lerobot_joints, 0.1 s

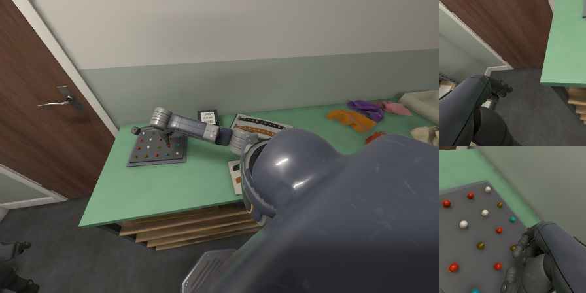R joints 43 61 -71 80 28 -79 54, 616 -280 65, -1 0 -100, 91 -43 -1, 6, tips 17 31 105, 18 61 105, 6 43 73, -10 40 65, -21 39 59. L joints 60 54 -67 124 40 -98 38, 442 220 150, 0 0 -100, -100 0 0, 96, tips 15 12 123, 21 -106 124, 4 -106 125, -13 -107 122, -28 -104 102. Torso joints 558. Base. Head -50 48. Camera 85 -60 597, 43 -51 -75, -76 -65 0
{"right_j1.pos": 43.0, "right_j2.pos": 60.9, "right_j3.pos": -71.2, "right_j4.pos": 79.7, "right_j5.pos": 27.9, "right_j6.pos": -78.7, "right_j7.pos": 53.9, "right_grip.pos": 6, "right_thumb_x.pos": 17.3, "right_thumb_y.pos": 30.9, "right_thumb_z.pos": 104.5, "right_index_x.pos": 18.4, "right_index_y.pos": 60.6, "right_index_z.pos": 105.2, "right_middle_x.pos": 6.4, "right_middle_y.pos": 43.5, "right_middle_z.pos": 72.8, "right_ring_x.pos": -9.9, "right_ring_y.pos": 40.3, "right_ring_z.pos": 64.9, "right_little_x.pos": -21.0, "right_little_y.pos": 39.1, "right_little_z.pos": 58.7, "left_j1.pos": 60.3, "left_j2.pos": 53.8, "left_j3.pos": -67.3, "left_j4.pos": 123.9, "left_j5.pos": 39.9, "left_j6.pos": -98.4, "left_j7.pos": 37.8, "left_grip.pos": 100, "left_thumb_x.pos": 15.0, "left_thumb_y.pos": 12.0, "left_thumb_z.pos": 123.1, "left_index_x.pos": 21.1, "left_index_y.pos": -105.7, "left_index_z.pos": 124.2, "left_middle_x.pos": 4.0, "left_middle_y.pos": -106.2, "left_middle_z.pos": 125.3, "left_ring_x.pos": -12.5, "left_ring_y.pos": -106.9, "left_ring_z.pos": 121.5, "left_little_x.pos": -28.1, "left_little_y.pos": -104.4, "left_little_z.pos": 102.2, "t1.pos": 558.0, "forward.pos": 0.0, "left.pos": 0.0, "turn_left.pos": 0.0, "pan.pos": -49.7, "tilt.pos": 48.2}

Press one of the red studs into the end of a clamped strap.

{"right_j1.pos": 42.4, "right_j2.pos": 59.6, "right_j3.pos": -71.7, "right_j4.pos": 77.2, "right_j5.pos": 26.0, "right_j6.pos": -76.7, "right_j7.pos": 54.7, "right_grip.pos": 12, "right_thumb_x.pos": 18.0, "right_thumb_y.pos": 27.4, "right_thumb_z.pos": 106.9, "right_index_x.pos": 17.6, "right_index_y.pos": 65.9, "right_index_z.pos": 108.1, "right_middle_x.pos": 6.2, "right_middle_y.pos": 43.7, "right_middle_z.pos": 74.9, "right_ring_x.pos": -9.9, "right_ring_y.pos": 40.9, "right_ring_z.pos": 65.9, "right_little_x.pos": -20.3, "right_little_y.pos": 39.0, "right_little_z.pos": 59.8, "left_j1.pos": 60.4, "left_j2.pos": 53.8, "left_j3.pos": -67.3, "left_j4.pos": 124.0, "left_j5.pos": 39.9, "left_j6.pos": -98.4, "left_j7.pos": 37.8, "left_grip.pos": 100, "left_thumb_x.pos": 15.0, "left_thumb_y.pos": 12.0, "left_thumb_z.pos": 123.1, "left_index_x.pos": 21.1, "left_index_y.pos": -105.7, "left_index_z.pos": 124.2, "left_middle_x.pos": 4.0, "left_middle_y.pos": -106.2, "left_middle_z.pos": 125.3, "left_ring_x.pos": -12.5, "left_ring_y.pos": -106.9, "left_ring_z.pos": 121.5, "left_little_x.pos": -28.1, "left_little_y.pos": -104.4, "left_little_z.pos": 102.2, "t1.pos": 558.0, "forward.pos": -0.2, "left.pos": 0.0, "turn_left.pos": 0.0, "pan.pos": -49.6, "tilt.pos": 48.2}
